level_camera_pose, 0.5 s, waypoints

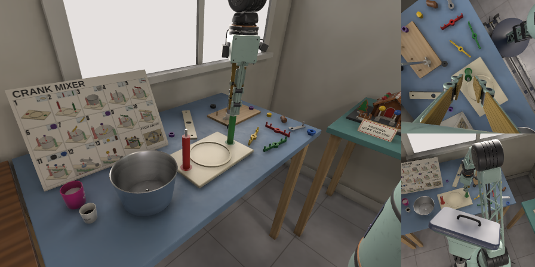R 130 315 741, -1 100 0, 4 0 -100, 35. Base. Camera 488, 2 51 86, 100 -3 0
R533579435499600500504500400035 B500500500

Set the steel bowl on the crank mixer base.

R516569422500600497501497400045
